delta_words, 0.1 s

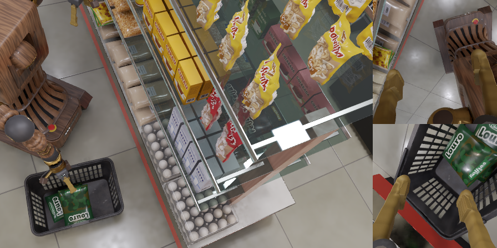R -249 1674 437, 33 87 -38, -49 50 71, 72. L -224 1191 1011, 0 100 0, -36 0 -93, 100. Camera 2030, 15 90 42, 99 -17 0

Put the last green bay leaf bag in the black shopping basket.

R right 2 up 20 away 1 tipaway 0 L up 1 tipaway 0
